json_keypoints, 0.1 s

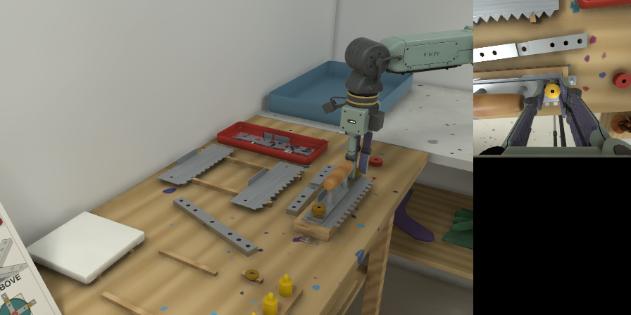R 590 12 877, 0 0 -100, 16 -99 0, 25. Base. Camera 67 890 1366, 65 -63 -43, -70 -71 0
{"arm": {"points": [589.6, 11.9, 997.2, 586.3, 34.7, 877.2, 593.3, -10.1, 877.1]}, "base": [0.0, 0.0, 0.000]}

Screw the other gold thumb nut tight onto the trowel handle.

{"arm": {"points": [589.4, 10.8, 997.2, 592.4, 20.8, 877.2, 586.1, 1.6, 877.2]}, "base": [0.1, 0.0, 0.000]}
